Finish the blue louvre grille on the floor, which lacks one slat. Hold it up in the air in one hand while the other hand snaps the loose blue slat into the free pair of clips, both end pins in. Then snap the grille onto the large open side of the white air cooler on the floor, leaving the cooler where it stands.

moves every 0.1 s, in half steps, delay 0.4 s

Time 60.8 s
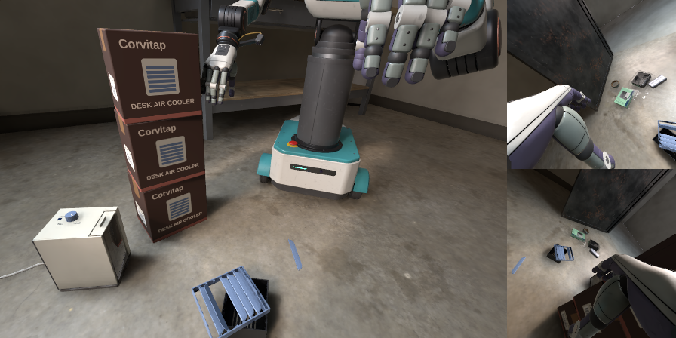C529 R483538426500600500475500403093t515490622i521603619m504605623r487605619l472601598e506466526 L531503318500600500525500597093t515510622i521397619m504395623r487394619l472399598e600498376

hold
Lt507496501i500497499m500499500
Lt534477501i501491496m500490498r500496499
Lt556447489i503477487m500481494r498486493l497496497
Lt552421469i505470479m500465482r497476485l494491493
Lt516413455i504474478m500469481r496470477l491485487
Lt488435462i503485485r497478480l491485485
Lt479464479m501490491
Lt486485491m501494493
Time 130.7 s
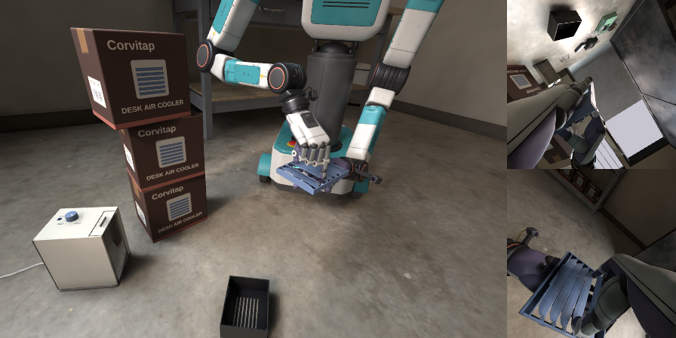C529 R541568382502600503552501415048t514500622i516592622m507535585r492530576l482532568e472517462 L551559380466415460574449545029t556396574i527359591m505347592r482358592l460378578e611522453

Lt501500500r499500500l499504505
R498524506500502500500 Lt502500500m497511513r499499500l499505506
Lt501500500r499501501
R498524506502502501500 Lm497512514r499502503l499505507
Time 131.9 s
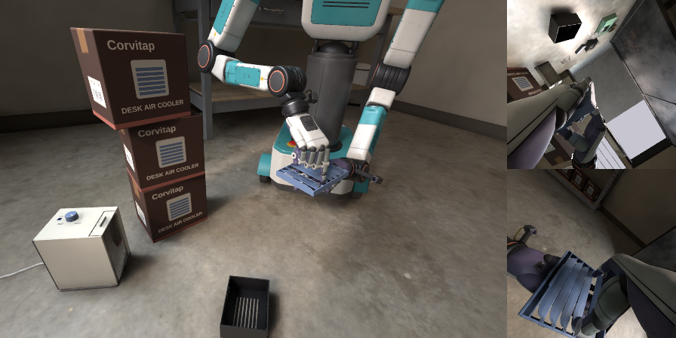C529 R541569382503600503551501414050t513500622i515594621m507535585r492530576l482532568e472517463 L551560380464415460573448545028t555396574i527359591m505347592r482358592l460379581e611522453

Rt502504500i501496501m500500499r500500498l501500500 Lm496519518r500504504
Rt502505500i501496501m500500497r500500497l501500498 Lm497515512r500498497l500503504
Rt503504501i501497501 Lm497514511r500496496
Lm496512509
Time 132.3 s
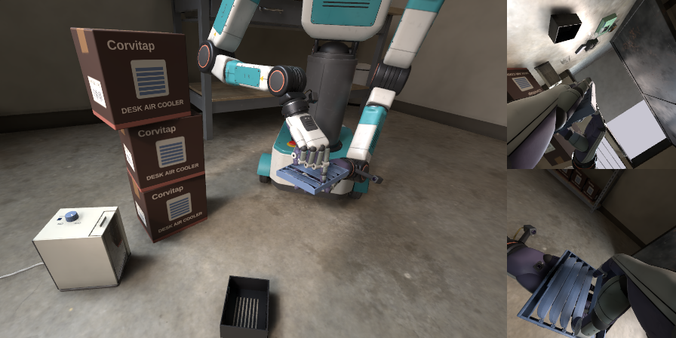C529 R540570382502600504551502414050t513500622i515595621m507535585r492530576l482532568e472517463 L551559380465415461573449545024t555396575i527359591m504355602r483360595l460381583e611522453

Rt503503500i501499500l501500500 Lm496510508
Rt503503500m500500501l501500501 Ll500502503
Rm500501502r499500500 Lm496509508r500499499
Rr500500501l500500502 Lm496508507l500502502
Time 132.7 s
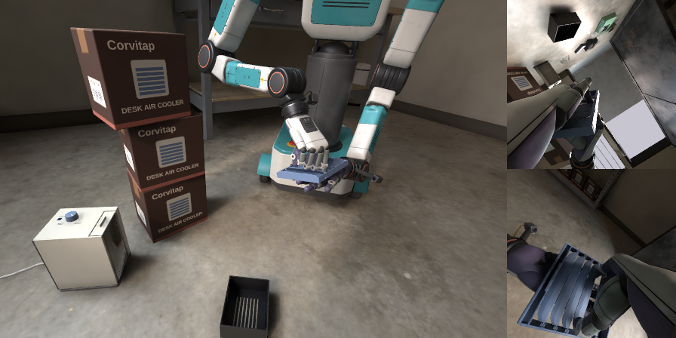C529 R540570382502600503551502414049t512500622i514593621m507534581r492530574l482532566e473517463 L551559380465415460573448545023t555396575i527359591m505357604r482359594l460381583e611521453

R500512506t503502500i501500500m500501502 Lm496507506
R502510504 Lm496506505l500502502
R502508504 Lm496505505
R500506503l500500501 Lm496504504l499502502
R500504503m500501501 Lm496504503l499501501
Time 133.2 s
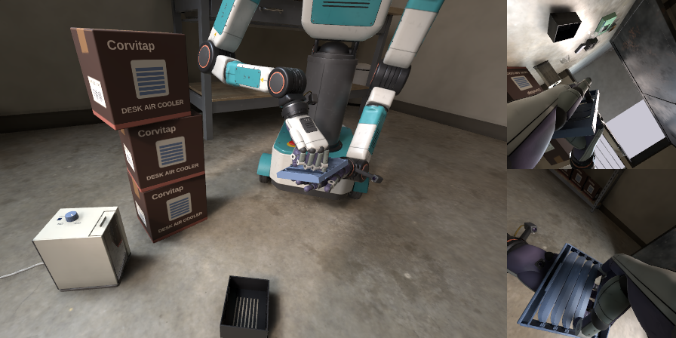C529 R540571382502600503551502414049t512500622i514594621m507534582r491530574l482532566e473517463 L551559380465415460573449545024t555396575i527359591m505356603r482358592l461380582e611521453

R502502504 Lm496504503
R502502504 Lm496503503
R500500503r499500500 Lm496500500l499501501
R502500501m500501501l501501501
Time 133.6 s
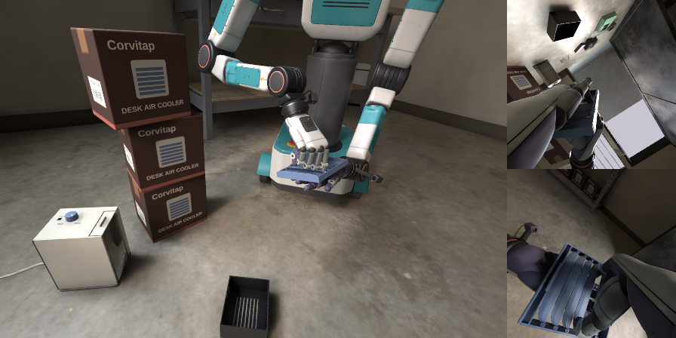C529 R540570382502600504551502414049t512500622i514594621m507535583r492530575l482531567e472517463 L551558380465415461574449545024t555396575i527359591m504355602r482358592l461380582e611521453

R502498501 Lm497499498l500501500
R503496503 Lm498500499l500501500
R502496501 Lm499499498l500501500
R502496501 Lm500498498
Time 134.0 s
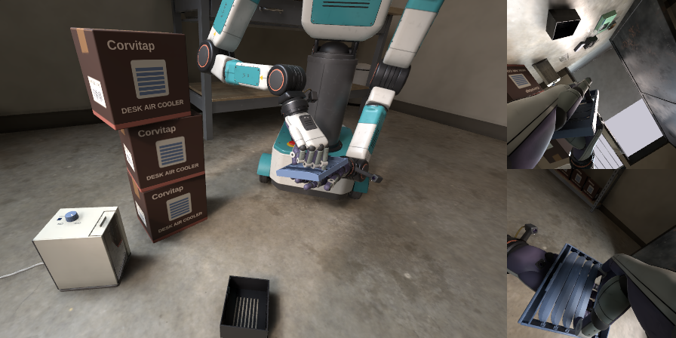C529 R540569382502600504551502414049t512500622i514594621m507535583r492530575l482531568e472517463 L551558380466414461574450545024t555396575i527359591m503355602r482358592l460380582e611521453

R502494501m500500501
R502492501 Lm502498499l499501500
R500490500 Lm503499499l499500499
R498488499t500498500i500501500m500501503r500501502l500501502 Lm502499499l499500500
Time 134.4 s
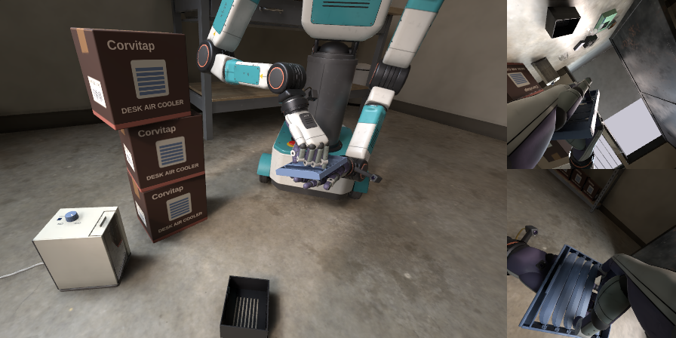C529 R540568382502600504551502414049t513501622i515594621m507535584r491531576l482532568e472517463 L550557380467414460575451545025t555396575i527359591m502353600r482358592l460380581e611521453

R498488499 Ll500499500
R500486500t500499500m500502503 Lm500499499
R500484500
R500484500l501500501 Lm500499499
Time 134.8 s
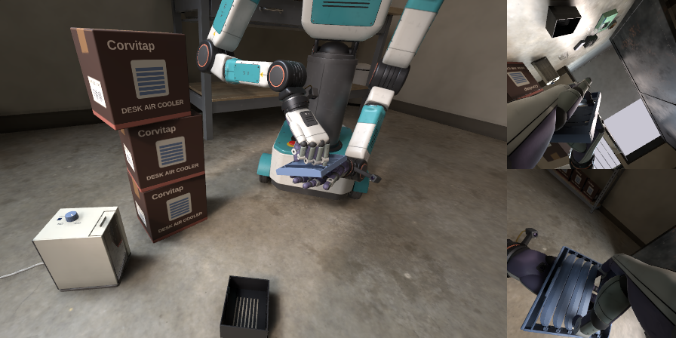C529 R540566382502600504551502414048t515502622i515594621m506535584r491531576l482532568e472517463 L550557380468414460575451545026t555396575i527359591m504351598r482358592l460381581e611521453

R500482500i501500500
R500482500m499500501
R501484498
hold
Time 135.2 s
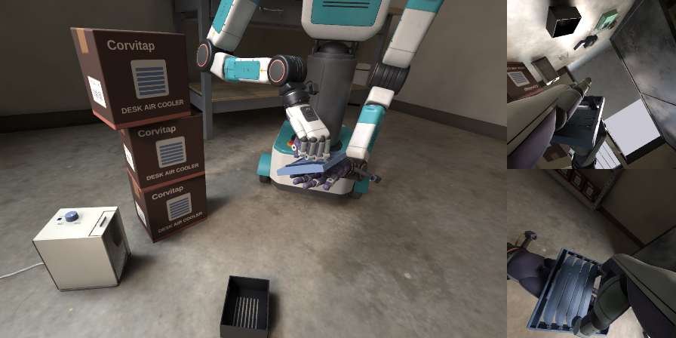C529 R540564382502600503551502414051t515500622i515595621m506537587r491532578l481533570e471516463 L550557380468414459575451545027t555396575i527359591m504350597r482358592l460380581e611521453

Rm500500499
hold
Ri499500500
Rm501499499
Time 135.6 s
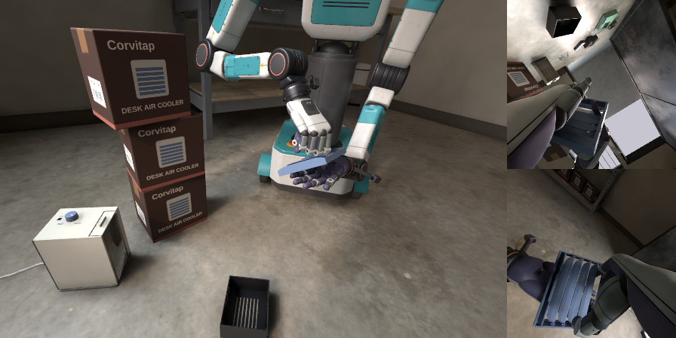C529 R540560382502600504551502414051t515500622i516595621m506537588r491532578l482532570e471516462 L550557380468414459575451544027t555396575i527359591m504349596r482358592l460380581e611521453

hold
hold
hold
L500502500
L500504500
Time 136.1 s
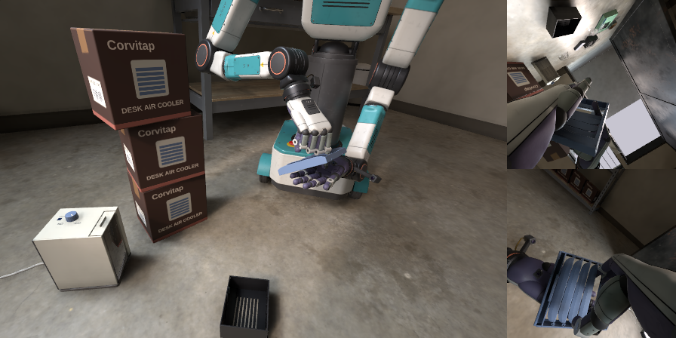C529 R540560382502600504551502414050t515500622i515595621m506536587r491532578l482532570e471516462 L550557380468414459575451544027t555396575i527359591m504349596r482358592l460380581e611521453

L500504500
L499504502
hold
Ll500499499
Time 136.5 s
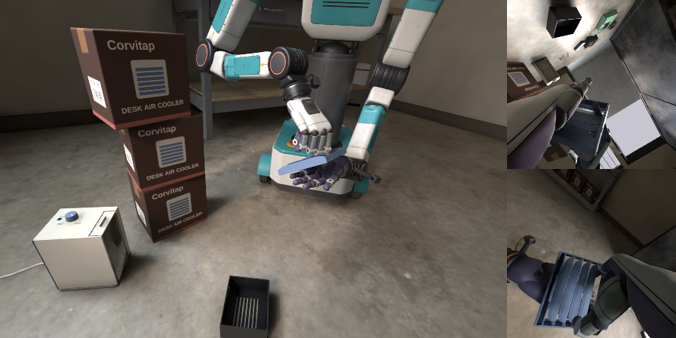C529 R540560382502600504551502414050t515500622i515594621m507536587r491532578l482532570e471516462 L550558380468414459575451544027t555396575i527359591m504349596r482358592l460380581e610522453

L502500501
hold
hold
Ri500501500
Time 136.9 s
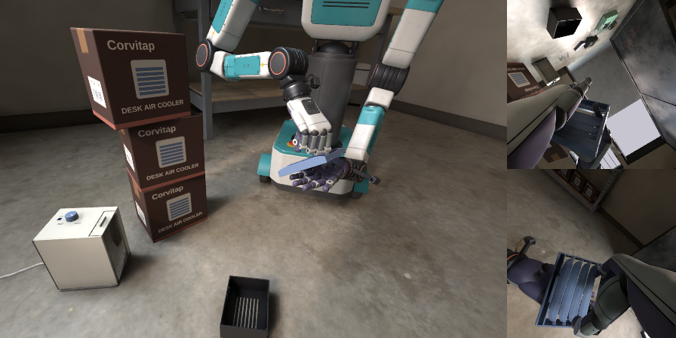C529 R540560382502600504551502414050t515500622i515594621m507536587r491532578l482532570e471516462 L550559380468414459575451545027t555396575i527359591m504349596r482358592l460380582e610522452

R500498500t500502500i500499500
R500500497500498500500t500505501i500495501
R500502494500494500500t501519500i501482502m500499497r500499496l501499498
R501502493500492500500t502534496i502467499m500498496l501499496
R502502494500492500500t502536493i503464497m500498496r500499496l502499496
R501504493500492500500t503538486i504459487m500498496r500499496l502499496
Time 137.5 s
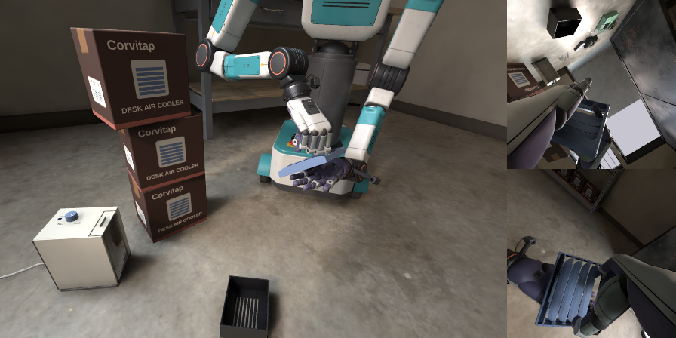C529 R540560382502600504551502414049t515501622i515593621m507536587r491532578l482532570e471516462 L550559380468414459575451545027t555396575i527359591m504349596r482358592l461380581e610522452

R501504496500492500500i504472487m500498496r500499496l502500496
R502502494500492500500t502513495i502485491m500499496r500499496l501499496
R501502493500492500500t498462506i495538501m500504507r500501505l499502507
R501504493500492500500t498464501i497535497
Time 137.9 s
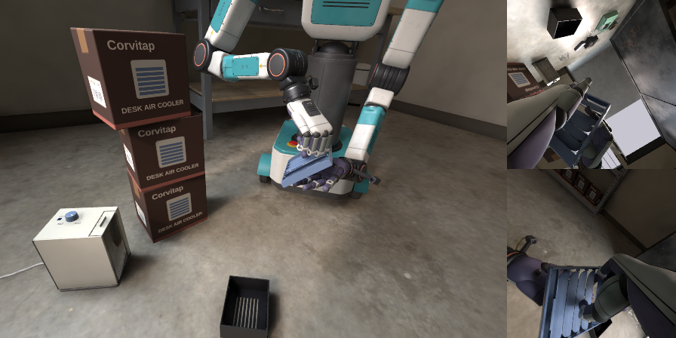C529 R540561381502600504555502417003t516531619i517564622m507534583r491531575l482531567e470516459 L550559380468414459575451544027t555396575i527359591m504349596r482358592l460379581e610522453

R501504493500492500500t498479492i500519490m500501505r500501503l499501504
R502504494500492500500t501501485i502499486m499501502r500501501l500501502
R501504496500492500500t501505489i501497489
R500504494500492500500t500497496i499504496
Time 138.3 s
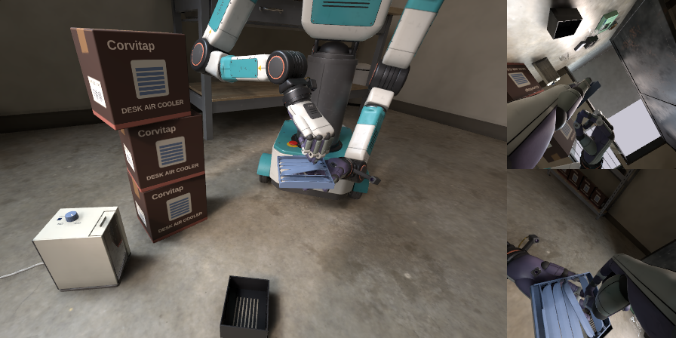C529 R540562379502600504560502420000t517540617i517555618m507533580r492530573l483531564e469516456 L550559380468414459575451544027t555396575i527359591m504349596r482358592l460379580e610522453

R501502496500494500500t499496500
R503500497t500497501l500500501 Ll500501501
R501500498500498500500
hold
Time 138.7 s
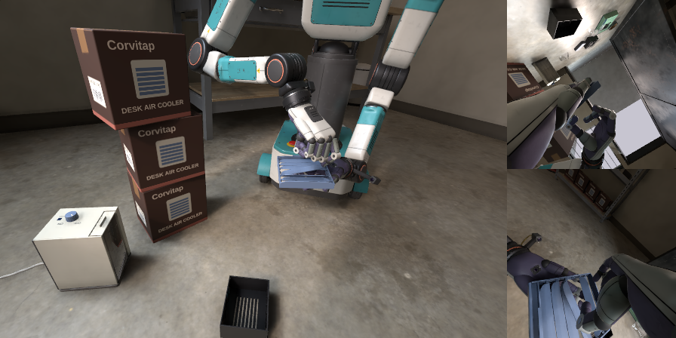C529 R541563378501600504566502425022t516519606i517577606m506536587r491532578l482532570e467516452 L550559380468414459575451544027t555396575i527359591m504349596r482358592l460379580e610522452

hold
hold
R499500504503510500500t501504499i501496499
R499502507507520498500t501507497i501493499
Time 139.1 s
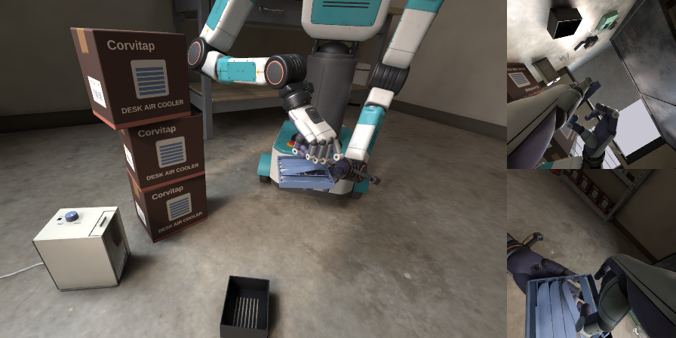C529 R541563377501600504567502426028t516516607i516580607m506536587r491532578l482532570e467516451 L550559380468414459575451544027t555396575i527359591m504349596r482358592l460380581e610522452

R499502510508522499500t501509497i501490499
R499502510508522499500t500504499i500497499r500499499
R499502510507522501500t501513496i502486494m501499497r500499497l501500498
R499502510507522501500t500501500i500497500m501500500r500499500l500500501
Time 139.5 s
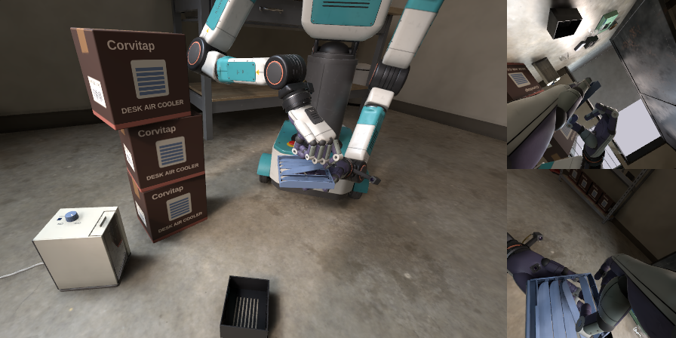C529 R541563377501600505565503424027t516516607i516580606m506536587r491532578l482532570e467516452 L550559380468414459575451544027t555396575i527359591m504349596r482358592l460380581e610522452

R501502508508522499500t500502500i500498501m500500501
R498502509508520499500t501504499i501494499m499500500r500500499l501500500
R499502510508520499500t502516493i504483491m500498496r500499496l501499497
R498504509507522501500t500499500i499502501m500501500r500501500l500500501
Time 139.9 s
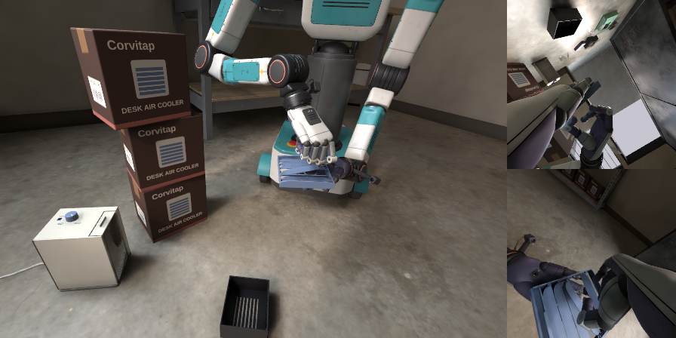C529 R540564380503599511552508415013t517525604i517571604m506536586r492531578l482532570e472518457 L550559380468414459575451544027t555396575i527359591m504349596r482358592l460380581e610522452

R498506509507522501500i498508503m500501502r500500501l500501502
R501510508508520499500l500501502
R500516506
R499518502502504501500
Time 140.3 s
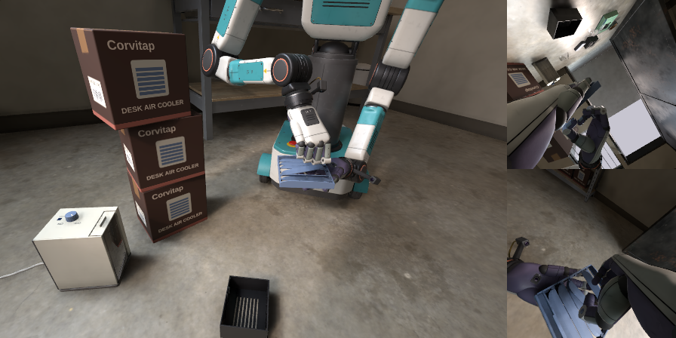C529 R540565382506598517537513408000t518533602i520560602m506535585r492531577l482532569e477520460 L550559380468414459575451544027t555396575i527359591m504349596r482358592l460380581e610522452

R499512502
hold
R500500500
hold
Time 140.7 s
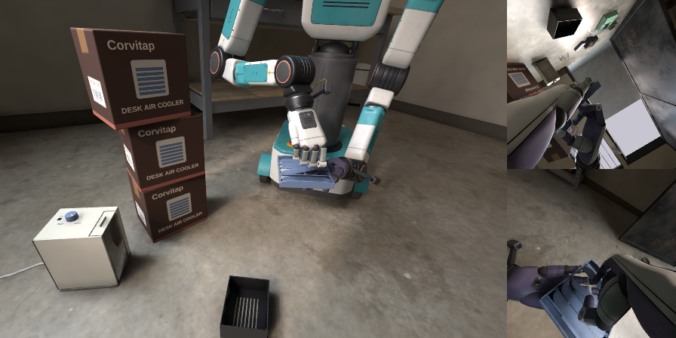C529 R540567384509597521525518405009t517528604i518568605m506536587r492531578l482532570e481521464 L550559380468414459575451544027t555396575i527359591m504349596r482358592l460380581e610522452

hold
R502506501
R503512503503500500500
R503514503
R502512501
hold
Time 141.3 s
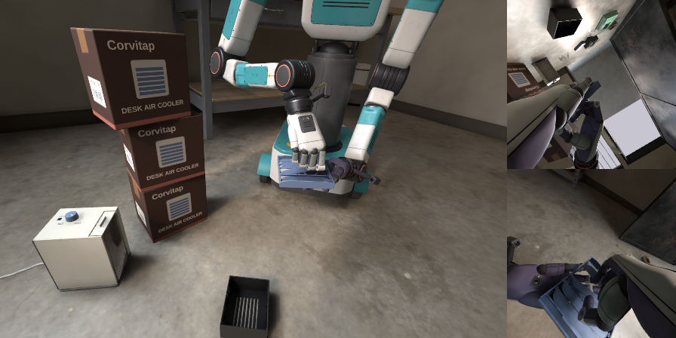C529 R540569384508597521524518405010t517528604i518568605m506536587r492531578l482532570e482521464 L550559380468414459575451544027t555396575i527359591m504349596r482358592l460380581e610522452

R500502503
hold
hold
Ll499500501
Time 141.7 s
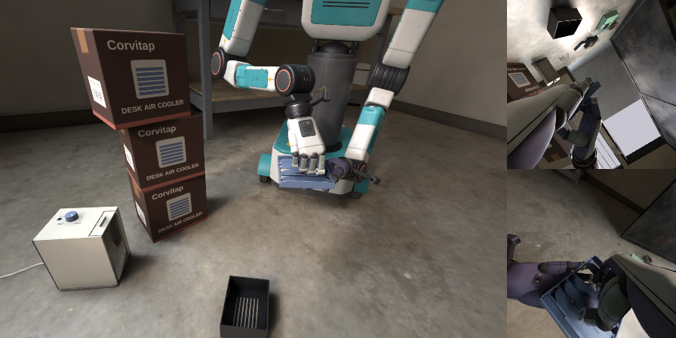C529 R541572384508597522524520405010t517528604i518568605m506536587r492531578l482532570e482521464 L550559380468414459575451544027t555396575i527359591m504349596r482358592l460380581e610522452

hold
hold
Ll500500499
hold
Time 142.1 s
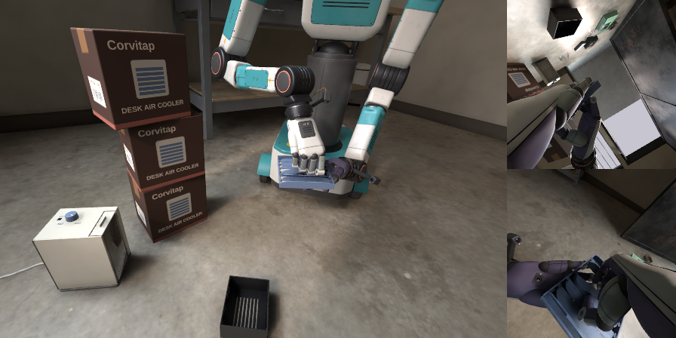C529 R541572384508597522524520405010t517528604i518568605m506536587r492531578l482532570e482521464 L550559380468414459575451544027t555396575i527359591m504349596r482358592l460380581e610522452

Rt500503500i500497500
Rt500505500i500496500
Ri500496500
Ri500495499
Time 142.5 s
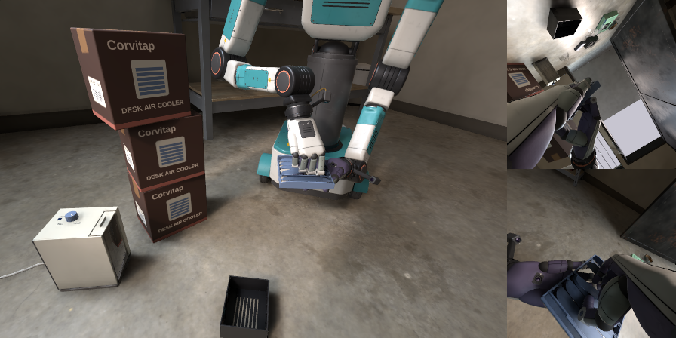C529 R541572385508597522524520405010t517528604i518568605m506536587r492531578l482532570e482521464 L550559380468414459575451544027t555396575i527359591m504349596r482358592l460379581e610522452

Ri500495499
Rt500501500i501495499 Ll500501501
Rt501502500i501495499
Rt501503500i501495499 Ll500501500
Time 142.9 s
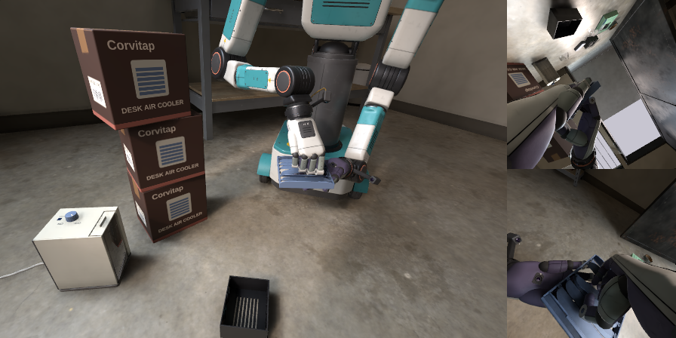C529 R541572385508597522524520405003t517532604i518564605m506536587r492531578l482532570e482521464 L550559380468414459575451544027t555396575i527359591m504349596r482358592l460379580e610522452

Rt500500499i500499499 Ll500501501
Rt500502498i500497498m500499497r500499497l501500498 Lt501500499
R500500500t500503498m500498496r500499496l502499496 Ll501502502
Rt500504499i501496498m500498496r500499496
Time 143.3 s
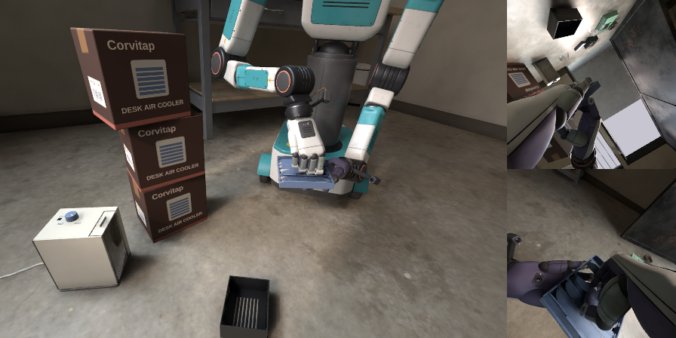C529 R541572384508597522524520405000t518533604i519559604m506536587r492531578l482532570e482521464 L550559380468414459575451544027t555396575i527359591m504349596r482358592l460380581e610522452

Rm500498496r500499496l501499496
Rm500498496r500499496l501499496
Rm500499496r500499496l501499496 Lt500500501
Rm501499496r500499496l501500497
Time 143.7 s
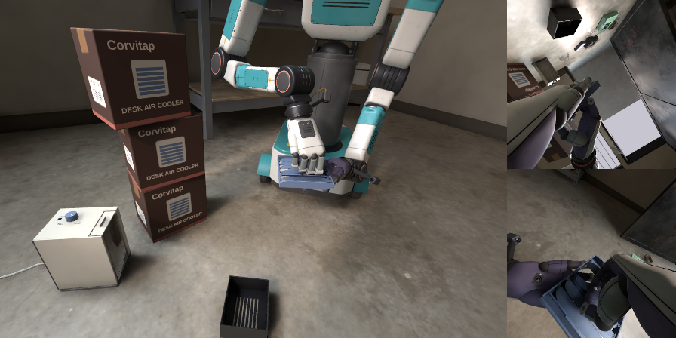C529 R541572384508597522524520405000t518535603i519559604m506535584r492530575l483531567e482521464 L550559380468414459575451544027t556396574i527359591m504349596r482358592l460381581e610522452

Rm501499496r500499496l501500498
R500498500m500499496r500499496l500500498 Lt500500501l500501502
R501498498
R500496497m500500497r500500497l500501499 Ll500500501
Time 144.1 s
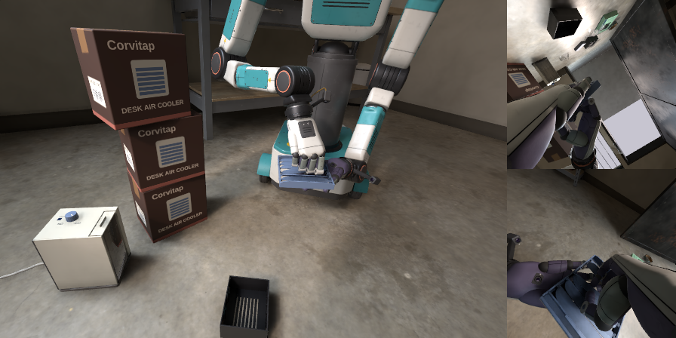C529 R541572384508597522524520405000t518535604i519559605m506533579r492529572l483530562e482521464 L550559380468414459575451544027t556396574i527359591m504349596r482358592l461381581e610522452

R500492497 Lt499499500l500501501
R500488497 Ll500499500
R501486498 Lt500500499
R501488498497504500500t499501499i501494496m500500499r500501498 Lt499499500l500499499
